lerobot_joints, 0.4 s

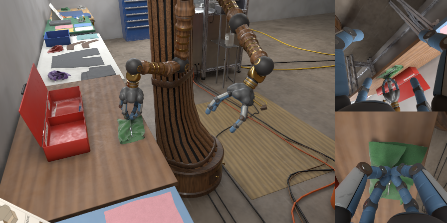R joints 65 -17 39 125 5 -102 -102, -81 -601 901, -12 -14 -98, 99 3 -12, 4, tips 0 -13 175, 12 0 174, 1 10 175, -10 -3 174. L joints -49 60 -34 26 65 -74 -170, 406 -547 990, -44 -39 -81, 70 -72 -2, 160, tips 0 89 179, 90 0 179, 0 -90 179, -90 0 179. Torso joints 530. Base. Camera 643 -1505 1599, -41 76 -51, 89 46 -3
{"right_j1.pos": 64.8, "right_j2.pos": -16.5, "right_j3.pos": 38.7, "right_j4.pos": 124.6, "right_j5.pos": 5.3, "right_j6.pos": -102.3, "right_j7.pos": -102.0, "right_grip.pos": 2, "right_thumb_x.pos": 0.0, "right_thumb_y.pos": -13.4, "right_thumb_z.pos": 175.4, "right_index_x.pos": 11.8, "right_index_y.pos": 0.4, "right_index_z.pos": 174.3, "right_middle_x.pos": 1.1, "right_middle_y.pos": 10.4, "right_middle_z.pos": 174.5, "right_ring_x.pos": -10.3, "right_ring_y.pos": -3.4, "right_ring_z.pos": 174.1, "left_j1.pos": -49.1, "left_j2.pos": 59.9, "left_j3.pos": -33.8, "left_j4.pos": 26.0, "left_j5.pos": 65.1, "left_j6.pos": -74.5, "left_j7.pos": -169.8, "left_grip.pos": 82, "left_thumb_x.pos": 0.0, "left_thumb_y.pos": 89.4, "left_thumb_z.pos": 178.5, "left_index_x.pos": 89.6, "left_index_y.pos": 0.1, "left_index_z.pos": 178.9, "left_middle_x.pos": 0.0, "left_middle_y.pos": -89.9, "left_middle_z.pos": 178.7, "left_ring_x.pos": -90.1, "left_ring_y.pos": 0.0, "left_ring_z.pos": 179.1, "t1.pos": 529.7, "forward.pos": 0.0, "left.pos": 0.0, "turn_left.pos": 0.0}

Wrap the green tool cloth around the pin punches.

{"right_j1.pos": 65.1, "right_j2.pos": -19.5, "right_j3.pos": 35.7, "right_j4.pos": 125.4, "right_j5.pos": 4.5, "right_j6.pos": -98.8, "right_j7.pos": -99.6, "right_grip.pos": 0, "right_thumb_x.pos": 0.0, "right_thumb_y.pos": -5.4, "right_thumb_z.pos": 170.0, "right_index_x.pos": -2.2, "right_index_y.pos": 0.4, "right_index_z.pos": 165.9, "right_middle_x.pos": 0.2, "right_middle_y.pos": -3.7, "right_middle_z.pos": 165.9, "right_ring_x.pos": 2.9, "right_ring_y.pos": -0.3, "right_ring_z.pos": 165.6, "left_j1.pos": -49.1, "left_j2.pos": 60.0, "left_j3.pos": -33.7, "left_j4.pos": 25.7, "left_j5.pos": 65.1, "left_j6.pos": -74.4, "left_j7.pos": -170.0, "left_grip.pos": 82, "left_thumb_x.pos": 0.0, "left_thumb_y.pos": 89.6, "left_thumb_z.pos": 178.5, "left_index_x.pos": 90.2, "left_index_y.pos": 0.1, "left_index_z.pos": 178.4, "left_middle_x.pos": 0.0, "left_middle_y.pos": -89.4, "left_middle_z.pos": 178.5, "left_ring_x.pos": -90.2, "left_ring_y.pos": 0.0, "left_ring_z.pos": 178.5, "t1.pos": 530.4, "forward.pos": 0.0, "left.pos": 0.0, "turn_left.pos": 0.0}
